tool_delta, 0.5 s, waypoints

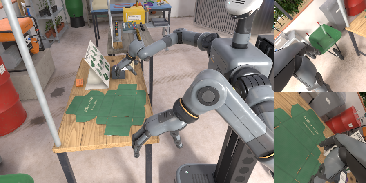R -91 635 1162, 17 95 26, -99 15 8, 96, tips 17 -13 122, 29 106 123, 6 107 125, -18 107 121. L 46 440 390, 0 100 0, 100 0 -4, 96, tips 17 13 122, 29 -106 123, 6 -107 125, -18 -107 121. Base. Camera 1655, -2 55 83, 100 3 0

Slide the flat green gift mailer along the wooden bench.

R468525538500500500485t500511502i499488501m500488500r501488500 L517459529498500500485t500489502i499512501m500512500r501512500 B500500500
